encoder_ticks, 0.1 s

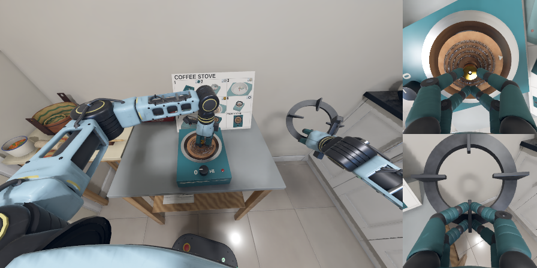R joints 41 69 -49 120 26 -62 155, 580 -321 148, 81 -13 -58, -16 -99 0, 0, tips 18 -7 131, 19 7 130, -19 8 130, -19 -7 130. L joints 82 30 -85 92 83 -91 -122, 490 90 95, -1 0 -100, 100 -6 -1, 19, tips 19 18 130, 19 -17 130, -19 -3 131, -19 6 130. Torso joints 711. Base. Head 14 48. Camera 132 17 560, 65 16 -75, 24 -97 0
2517,2836,1485,3411,2338,1341,3813,0,18,-7,131,19,7,130,-19,8,130,-19,-7,130,2979,2385,1078,3094,2994,1015,664,19,19,18,130,19,-17,130,-19,-3,131,-19,6,130,711,0,0,2048,2208,2594

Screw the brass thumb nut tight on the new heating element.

2514,2838,1485,3414,2331,1342,3818,0,18,24,109,18,-35,91,-19,-35,89,-19,36,88,2985,2399,1070,3124,2995,1018,458,4,18,-5,119,19,19,109,-19,31,103,-19,-26,105,712,0,0,2048,2207,2594
